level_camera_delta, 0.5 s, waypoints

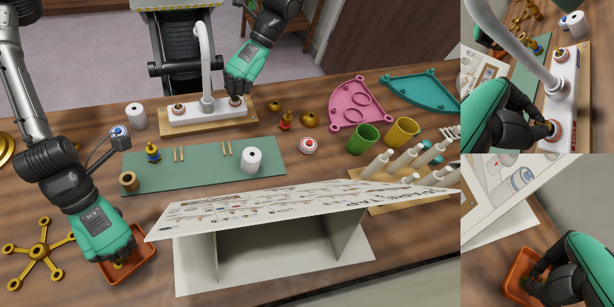R -177 538 130, -1 100 0, 65 0 -76, 0, tips 15 36 125, 16 55 126, 6 43 68, -10 42 60, -22 41 55. L 36 483 497, -1 100 0, 68 1 73, 0, tips 16 -40 125, 16 -57 126, 7 -44 67, -10 -41 60, -22 -40 54. Base. Camera 1335, 4 84 54, 100 -5 0

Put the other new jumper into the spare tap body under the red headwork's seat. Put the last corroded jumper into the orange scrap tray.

R501501499500500500508t500494500i499508500m500500501r500500501l500499502 L500510499500498500500t500501500i500499500m500500500r500500500l500500500
